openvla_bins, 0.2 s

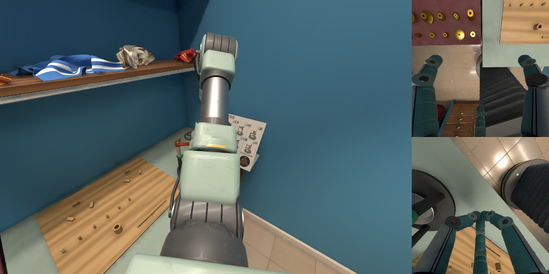R -14 212 664, 0 85 53, -31 51 -80, 0, tips 0 -8 147, 6 3 148, -7 4 148. L -422 271 149, 0 85 53, 10 -53 84, 142, tips 0 82 147, 71 -41 147, -71 -41 147. Base. Head -84 32. Camera 635, 0 -85 -53

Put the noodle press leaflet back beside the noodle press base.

128 128 128 128 128 128 0 128 128 128 128 128 128 128 128 128 128 128 128 128 128 128 255 128 128 128 128 128 128 128 128 128 129 129 116 128 128
